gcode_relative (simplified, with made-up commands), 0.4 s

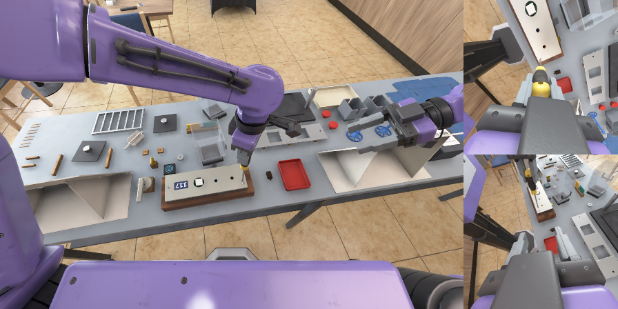R 400 -316 323, 0 82 -57, 100 -1 0, 56. L 383 -38 273, 2 3 -100, 91 -41 1, 32. Base. Head 0 57. Camera 120 -1 683, 54 0 -84, 0 -100 0

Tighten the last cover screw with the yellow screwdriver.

T2 G91 G1 X0.5 Y-2.5 Z-5.6 A0.2 B0.0 C1.8 S0.0
